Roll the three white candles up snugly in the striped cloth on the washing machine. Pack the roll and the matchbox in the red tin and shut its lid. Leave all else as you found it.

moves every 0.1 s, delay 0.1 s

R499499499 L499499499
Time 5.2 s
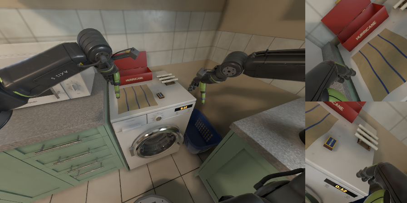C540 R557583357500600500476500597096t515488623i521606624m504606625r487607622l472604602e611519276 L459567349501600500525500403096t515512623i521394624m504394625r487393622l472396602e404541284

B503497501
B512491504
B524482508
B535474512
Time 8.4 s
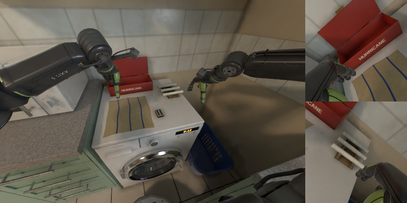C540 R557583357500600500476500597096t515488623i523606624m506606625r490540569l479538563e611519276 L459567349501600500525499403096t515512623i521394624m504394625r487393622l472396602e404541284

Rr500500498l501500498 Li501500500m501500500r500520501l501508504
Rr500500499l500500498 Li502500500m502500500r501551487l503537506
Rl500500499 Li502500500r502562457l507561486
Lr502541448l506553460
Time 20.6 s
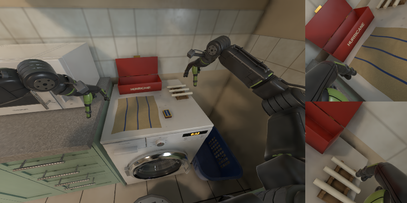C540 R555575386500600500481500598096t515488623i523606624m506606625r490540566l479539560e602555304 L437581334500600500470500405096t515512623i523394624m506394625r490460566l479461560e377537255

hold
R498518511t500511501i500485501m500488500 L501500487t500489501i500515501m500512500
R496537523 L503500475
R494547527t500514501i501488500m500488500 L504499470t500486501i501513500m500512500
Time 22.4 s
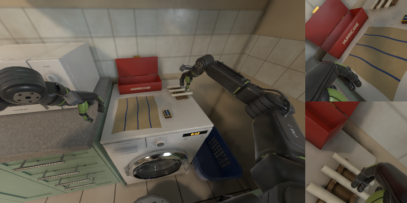C540 R554595398500600500480500598045t515517624i524577626m507577625r490540566l479539560e596562309 L439581321500600500470500405042t515481624i524425625m506425625r490460566l479462560e374537248

R497523500e501507498
R497532500t500512500i500487500m500487500e500511499
R498531499t500509500m500494500e501510498
R499521499t500504500i500494500m500494500
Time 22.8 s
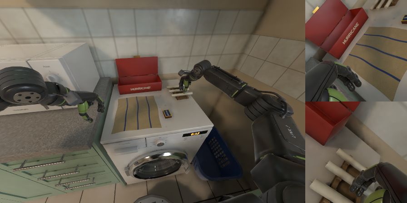C540 R553605398500600500480500598019t515529625i524564626m507564626r490540566l478539560e596566309 L439581321500600500470500405042t515481624i524425625m506425625r490460566l478461560e374537248

R500509499t500504500
Rt500504499i499497499m500498499r500500499l500500499
Rt501508497i499496498m499497498r500501498l501500498
Rr500500497l501500497
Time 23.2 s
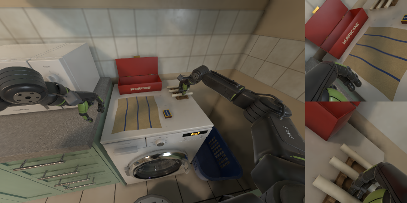C540 R553608399500600500480499598015t515531625i524561626m507561626r490540566l478539560e596566309 L439581321500600500470500405042t515481624i524425625m506425625r490460566l478461560e374537248

Rt501507498r500500497
Rm500497499r500500497l500500498
Rl500501498
Rr500501498
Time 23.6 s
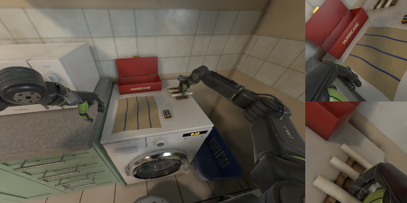C540 R553608399500600500480500598015t515531624i524561625m506561625r490540562l479539556e596566309 L439581322500600500470500405042t515481624i524425625m506425625r490460566l478461560e374537248

R500492498
R498474497
R486464492
R468470483t500503499i500498500m500498499
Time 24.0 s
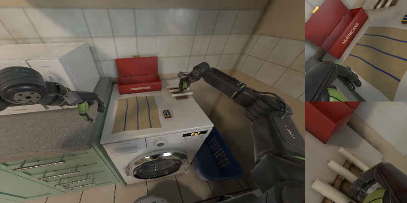C540 R550600397500600500480500598005t516538623i523558624m506559624r490541561l479540555e596563309 L439581321500600500470500405042t515481624i524425625m506425625r490460566l478461560e374537247

R454484476500501500500t500503499i500498500m500498499l500500499
R447495473500502499500t499498501i500502501m500501501r500499505l500499504
R445500472t500503500i500499500m500498500r500500503l500499503e482499511
R443502472500501500500t499497501i500501500m500501501r500500504l500499504e477499513
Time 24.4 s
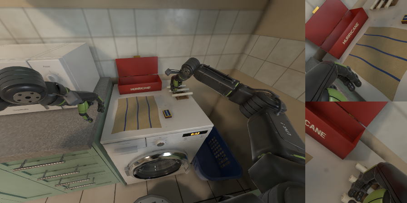C540 R529597387500600500482500598004t516538623i523557625m506558624r490540564l479539558e591563313 L439581321500600500470500405042t515481624i524425625m506425625r490460566l478461560e374537248

R444502472t499496502i501502501m500502501e473500514
R444503471499501500500t499495502e470500514
R462501479e477500510 Le500498499
R485499491500501500500
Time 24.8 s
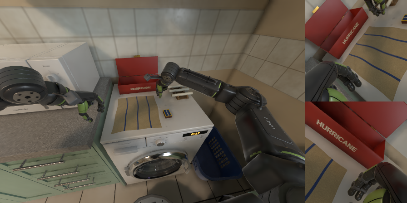C540 R507598376500600500484500599010t515534625i524559626m506560625r490540566l478539560e580562318 L439581321500600500470500405042t515481624i524425625m506425625r490460566l478461560e374537248

hold
hold
hold
hold
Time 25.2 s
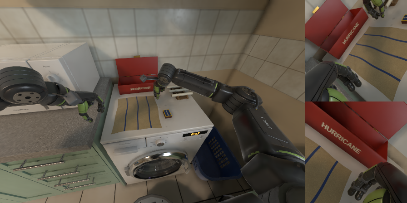C540 R507598376500600500484500599010t515534625i524559626m506560625r490540566l478539560e579562318 L439581321500600500470500405042t515481624i524425625m506425625r490460566l478461560e374537247

R515499506t500495500i500505500m500505500
R530499514500499500500t500483500i499516500m500516500
R538499517t500483500i500517500m500517500
R537498517
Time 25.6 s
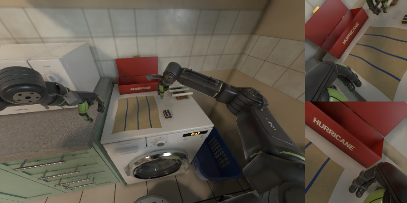C540 R517598381500600500483500599036t515521625i524573626m506573625r490540566l478539560e585563315 L439581321500600500470500405042t515481624i524425625m506425625r490460566l478461560e374537247

R536498517500499500500
R536499517
R536499517501499500500e514498492
R536498517501499500500e512498493
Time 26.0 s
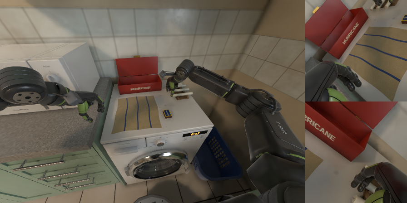C540 R532598389500600500482500598046t515517625i524577626m506578625r490540566l478539560e592563312 L439582321500600500470500405042t515481624i524425625m506425625r490460566l478461560e374537247

R535498517500499500500e509499494
R536499517500499500500e507498496
R535499516
R533499515500499500500
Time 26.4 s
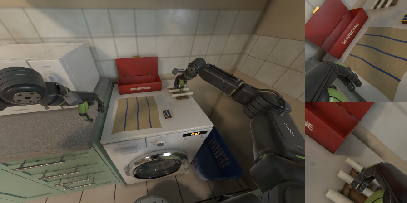C540 R548598396500600500481500598046t515517625i524577626m506578625r490540566l478539560e595562310 L439581321500600500470500405042t515481624i524425625m506425625r490460566l478461560e374537247

R520498509
hold
R500499499501500500500
hold
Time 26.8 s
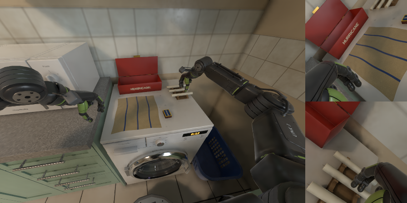C540 R553598399500600500480500598046t515517625i524577626m506578625r490540566l478539560e596562309 L439581321500600500470500405042t515481624i524425625m506425625r490460566l478461560e374537247

hold
R499511498t500505500i500495500m500495500
R498524498
R499528498i499498500m500499500
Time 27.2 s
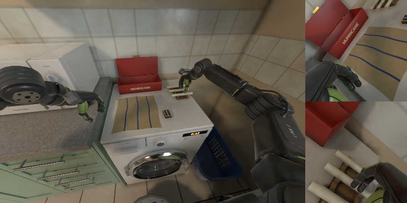C540 R553603399500600500480500598039t515520625i524574626m506574625r490540566l478539560e596564309 L439581321500600500470500405042t515481624i524425625m506425625r490460566l478461560e374537248

R500522498t501509498i499496499m500497499r500500499l500500499
R500512498t500500499i500499500m500499500r499500500l501500500
hold
Rt500496501r500500501
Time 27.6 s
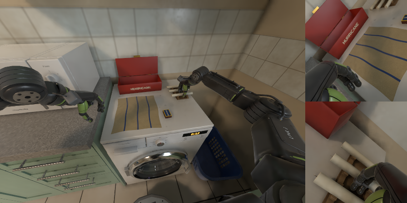C540 R553610398500600500480500598034t515523624i524572626m506573625r490540566l479539560e597567308 L439581321500600500470500405042t515481624i524425625m506425625r490460566l478461560e374537247

hold
Rt500504501i500493500m500494500
R500500500t500512500i500487500m500488500
Rt500512500i500491500m500488500
R500500499t500506500i500494500m500495500
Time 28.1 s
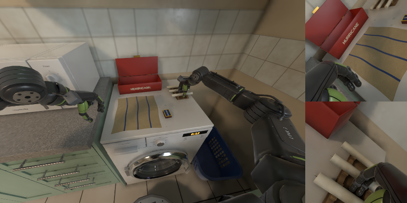C540 R553610398500600500480500598020t515528625i524563626m506564626r490540566l479539560e596567308 L439581321500600500470500405042t515481624i524425625m506425625r490460566l478461560e374537247

Rt500502499i499496499m500499499
Rt501508497i499493498m500497498r500500498l500501498
Rt502515495i498491497m500494497r500500497l500500497
Rt502517495i498491497m500493497
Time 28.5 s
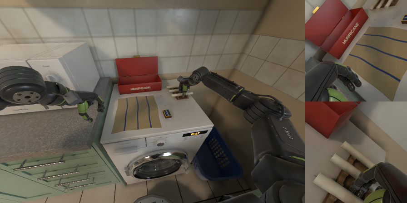C540 R553610398500600500480500598017t515530624i524561626m506562625r490540565l479539559e597567308 L439581321500600500470500405042t515481624i524425625m506425625r490460566l478461560e374537247

Ri498490496m500492497r500500497l501500497
Rt502517495r500500497
Ri499490497l501501498
Rr500500497l500500498
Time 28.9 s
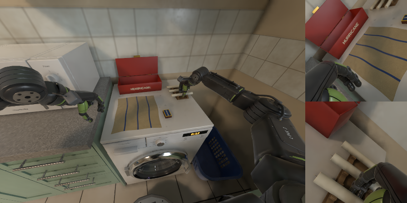C540 R553610398500600500480500598015t515531624i523561625m507561625r490540561l479539555e597567308 L439581321500600500470500405042t515481624i524425625m506425625r490460566l478461560e374537247

hold
Rr500501497l500500498
hold
hold
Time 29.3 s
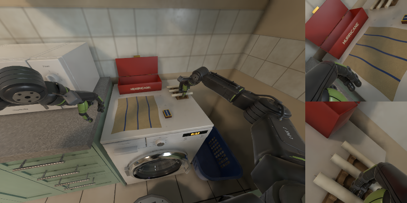C540 R553610398500600500480500598015t515531624i524561626m507561625r491541558l479540552e597567308 L439581321500600500470500405042t515481624i524425625m506425625r490460566l478461560e374537247

R500498498r499501498l500501499
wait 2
Rm499493498r500502499l500501499
hold
R498489498
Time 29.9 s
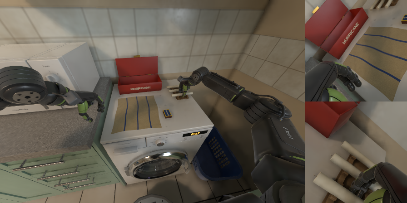C540 R553610398500600500480500598015t515531624i524561626m506561625r490543556l478541551e597567308 L439581321500600500470500405042t515481624i524425625m506425625r490460566l478461560e374537247

R497470497
R486462492
R468471484t501515495i498491497m500494497
R454485477500501500500e490491508
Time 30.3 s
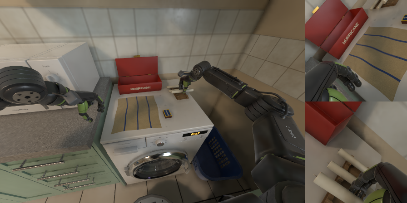C540 R549599396500600500480500598015t515531624i524561626m506561625r490543556l478541551e595563309 L439581321500600500470500405042t515481624i524425625m506425625r490460566l478461560e374537247

R446495474499502500500
R444500472
R444502471500501500500t502517495i499490497
R444502471500501500500
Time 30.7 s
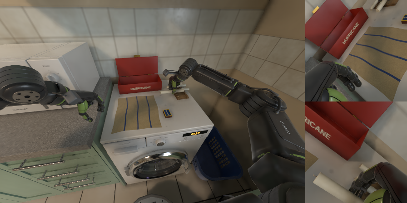C540 R526597385500600500482500598015t515531624i524561626m507561625r490543556l478541551e589562314 L439581321500600500470500405042t515481624i524425625m506425625r490460566l478461560e374536247

R444502472500502500500
R443501472
R443501471499501499500e460497514
R445502472e458497512
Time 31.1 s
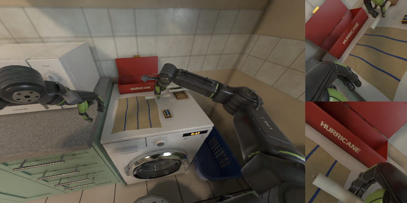C540 R501598373500600500484500599015t515531624i524560626m507561625r490543556l478541551e574563320 L439581321500600500470500405042t515481624i524425625m506425625r490460566l478461560e374536247

R445502472500501500500e454499510
R452509476e460505506
R463519483500501500500e467509503
R478526491
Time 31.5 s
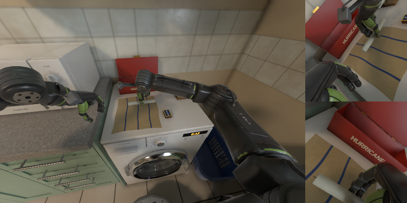C540 R479603363500600500485500599015t515531624i524560626m507561625r490543556l478541551e557565323 L439582321500600500470500405042t515481624i524425625m506425625r490460566l478461560e375537248

R491528498
R499520501
R501510500500500501500
hold
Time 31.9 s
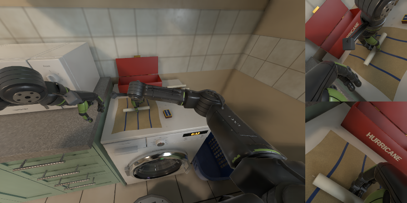C540 R475613362501600500486500599015t515531624i524560626m507561625r490543556l478541551e555569323 L439581321500600500470500405042t515481624i524425625m506425625r490460566l478461560e374537247

hold
hold
hold
R502499500
R503499500
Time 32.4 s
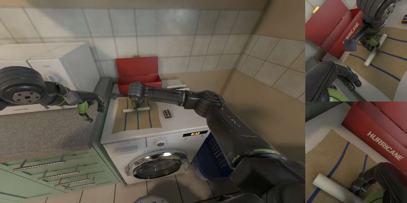C540 R475613362500600500486500599015t515531624i524560626m507561625r490543556l478541551e555569323 L439581321500600500470500405042t515481624i524425625m506425625r490460566l478461560e374537247

R502499500
hold
Rt503516495i498491497
hold
Rt502512496i499493497m499495498
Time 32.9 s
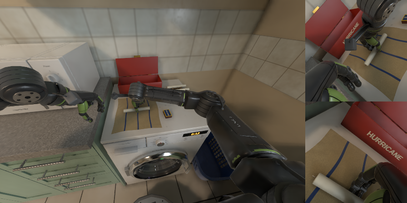C540 R475613362500600500486500599015t515531624i524560626m507561625r490543556l478541551e555569323 L439581321500600500470500405042t515481624i524425625m506425625r490460566l478461560e374537247

Rt500504499i500498499m500498499
R501498499t500499500i500501500m500501500
Rt500497500i500503500m500504500
Rt500496500i500505500m500505500
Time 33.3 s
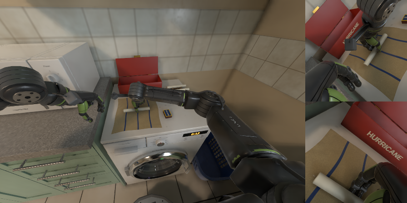C540 R475613362500600500486500599018t515529624i524562626m507562625r490543556l478541551e555569323 L439581321500600500470500405042t515481624i524425625m506425625r490460566l478461560e374537247

Rt500485500i500517500m500515500r500498504l500500503
Rt500489500i499515500m500513500l500499503
Ri499510500m500509500r500498507l501498506
Ri499502500r500500504l500499504
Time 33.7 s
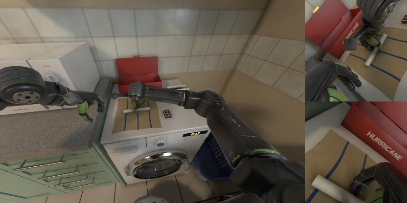C540 R475613362500600500486500599045t515517624i524577626m506576625r490541559l478541554e555569323 L439581321500600500470500405042t515481624i524425625m506425625r490460566l478461560e374537247

Rr500500504
Rl500500502
Rr500500502
R501498500
Rr500499501l501500501
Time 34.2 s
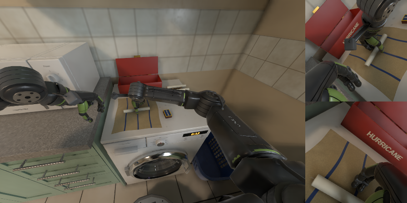C540 R475613362500600500486500599046t515516624i523578626m507577625r490541565l478540558e555569323 L439581321500600500470500405042t515481624i524425625m506425625r490460566l478461560e374537247

R502495500r500499501
R504480501
R510465505
R525468515e519482500
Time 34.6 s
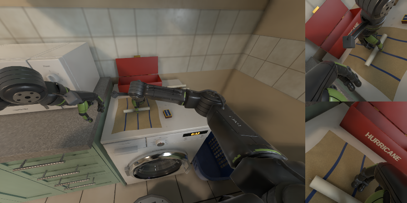C540 R476607363500600500486500599046t515516624i523578626m507577625r490540566l479540559e556566323 L439581321500600500470500405042t515481624i524425625m506425625r490460566l478461560e374537247

R540481525500499500500
R549489532
R552493534500499500500
R552494534500498500500
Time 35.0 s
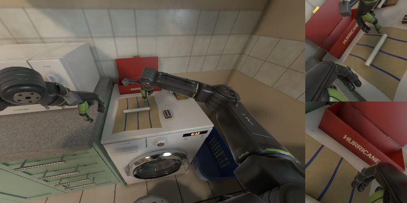C540 R493600374500600500485501599046t515516624i523578626m507577625r490540566l479540559e570563321 L439581321500600500470500405042t515481624i524425625m506425625r490460566l478461560e374537247

R551494533e528497492
R551495533501499500500e526496491
R551494533501499500500
R551494533
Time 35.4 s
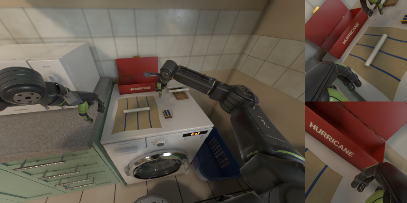C540 R515598389500600500483500599046t515516624i523578626m507577625r490540566l479540559e581562318 L439581321500600500470500405042t515481624i524425625m506425625r490460566l478461560e374537247

R551495533500499501500
R551496533
R549497532501499500500
R544502529501498500500
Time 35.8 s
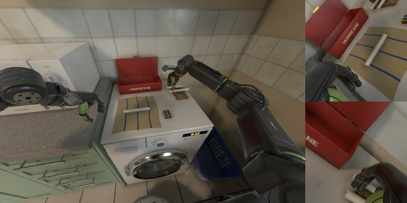C540 R538596404500600499482501598046t515516624i523578626m507577625r490540566l479540559e583561317 L439582321500600500470500405042t515481624i524425625m506425625r490460566l478461560e374537247

R537506524
R522505514
hold
R499499499
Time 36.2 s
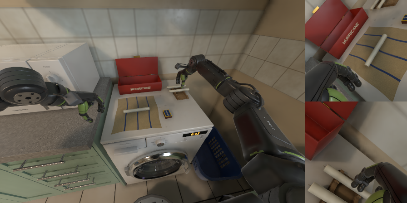C540 R551598412499600499480501598046t515516624i523578626m507577625r490540566l479540559e580562318 L439582321500600500470500405042t515481624i524425625m506425625r490460566l478461560e374537247

hold
hold
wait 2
R499498498
hold
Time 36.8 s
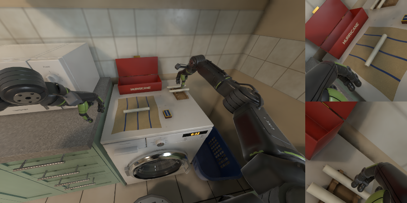C540 R550598412500600500480500598046t515516624i523578626m507577625r490540566l479540559e580562318 L439582321500600500470500405042t515481624i524425625m506425625r490460566l478461560e374537247

hold
hold
R499513498501499500500t500505500i500494499m500495500
R500526497e505511498
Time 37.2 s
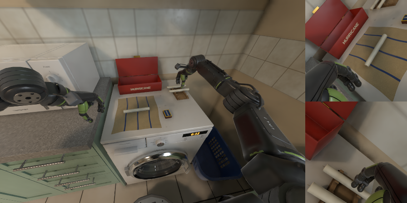C540 R550600412500600500479500598044t515517624i523576626m507577625r490540566l479540559e581563317 L439582321500600500470500405042t515481624i524425625m506425625r490460566l478461560e374537247

R501529498t500505500i500495500m500495500e503511498
R500522499t500502500i500499500m500499500
R500513498t501507499i500497500m500497499r500500499l500500499
Rt500502500i500499500m500499500r500500501l500499500
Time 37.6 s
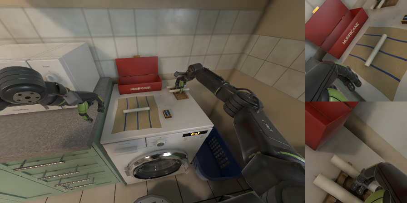C540 R550610412500600500479500598034t515522624i523571625m506571625r490540565l479540559e582566316 L439581321500600500470500405042t515481624i524425625m506425625r490460566l478461560e374537247

Rt500507499i500496500m500497500r500500499l500500499
R499499499t500498501i500501501m500501501r500500501l500500501
Rt500503500i500495500m500495500
Ri500499500m500498501
